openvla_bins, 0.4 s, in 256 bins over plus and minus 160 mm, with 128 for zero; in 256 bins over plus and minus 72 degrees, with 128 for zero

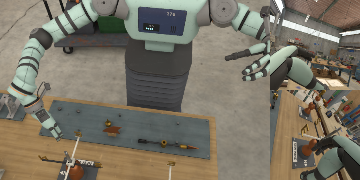R -299 153 946, 3 62 79, 64 59 -49, 52, tips 13 7 104, 21 72 106, 5 72 105. L 237 -57 591, -93 34 11, -7 -46 89, 81, tips 13 10 103, 18 -89 104, 3 -89 105. Base. Camera 997, 0 -61 -79

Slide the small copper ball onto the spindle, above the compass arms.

94 108 165 135 163 149 165 128 128 128 128 128 128 128 128 128 128 128 128 128 128 128 255 128 128 128 128 128 128 128 128 128 128 128 128
